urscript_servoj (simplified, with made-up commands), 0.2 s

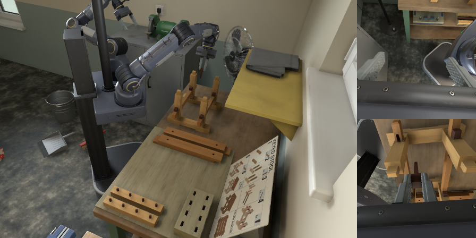R joints -10 53 23 62 -37 95 -11, 527 -83 254, -21 -17 -96, 74 -68 -4, 17. L joints -45 -66 -31 112 -31 99 -40, 191 383 375, 43 -44 -79, -71 -71 0, 110. Torso joints 564. Base. Camera -101 -1291 928, 30 72 -62, 94 -34 5
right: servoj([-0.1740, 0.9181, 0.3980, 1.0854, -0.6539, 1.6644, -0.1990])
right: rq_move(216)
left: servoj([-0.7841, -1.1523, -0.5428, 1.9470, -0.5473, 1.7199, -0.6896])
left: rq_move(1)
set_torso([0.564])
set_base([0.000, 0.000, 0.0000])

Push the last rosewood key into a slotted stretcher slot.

right: servoj([-0.2600, 1.0551, 0.3976, 0.9593, -0.6822, 1.6661, -0.1500])
right: rq_move(255)
set_base([0.000, 0.000, 0.0001])
